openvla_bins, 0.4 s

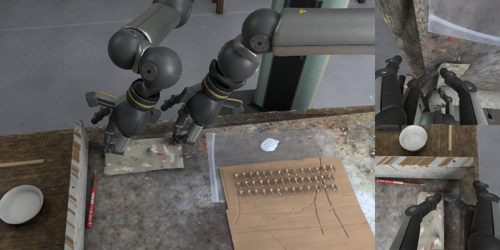R -169 48 816, -52 64 56, -23 -74 63, 1, tips 0 0 144, 23 77 146, 0 18 145, -23 89 140. L -21 21 844, -49 60 63, 14 77 -63, 0, tips 0 14 146, 23 -78 145, 0 -3 148, -23 -78 145. Camera 716, 0 -66 -75

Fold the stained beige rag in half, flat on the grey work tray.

127 126 133 130 128 130 0 128 128 128 128 128 128 128 128 128 128 128 128 127 126 133 130 128 129 0 128 128 128 128 128 128 128 128 128 128 128 128
